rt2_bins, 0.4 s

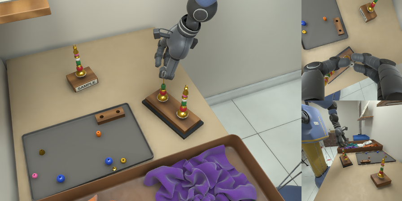R 678 -366 187, 33 -19 -92, -12 -98 16, 5, tips 0 -16 159, 15 8 159, -15 16 161. Base. Camera 807 324 820, -9 -66 -75, -99 13 1

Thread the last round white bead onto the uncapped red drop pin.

0 128 128 120 128 128 128 255 128 128 128 128 128 128 128 128 128 128 128 128
